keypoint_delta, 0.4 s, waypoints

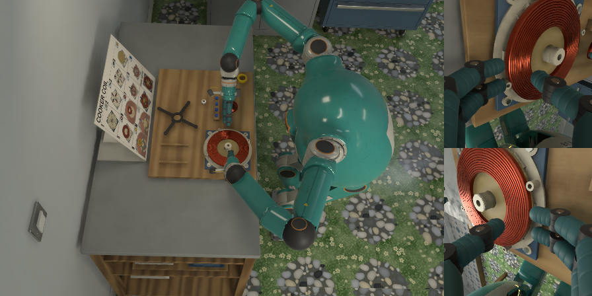R 87 1472 999, 1 78 -62, -4 62 78, 25, tips 0 -22 145, 12 19 146, -12 21 146. L 92 1471 801, -5 80 60, -2 -60 80, 25, tips 0 22 145, 12 -21 146, -12 -19 146. Base. Camera 1552, 4 86 51, 100 -4 0

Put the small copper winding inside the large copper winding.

R496498500511501502506505510t500497500i500503500m500503500 L496495497501504499502507490t500500500i500500500m500498500
